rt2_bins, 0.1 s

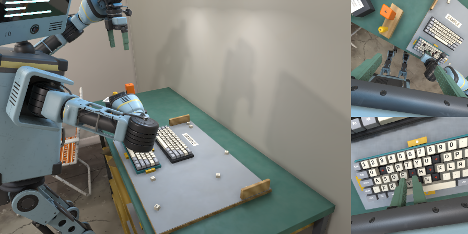R 339 -232 917, 15 -4 -99, -30 -95 -1, 13. L 426 -70 1316, 0 0 -100, 0 -100 0, 110. Base. Camera -163 -1145 1516, 58 70 -43, 75 -66 -5

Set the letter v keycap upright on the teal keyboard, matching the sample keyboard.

0 128 128 128 128 128 128 191 128 128 128 128 128 128 0 128 128 128
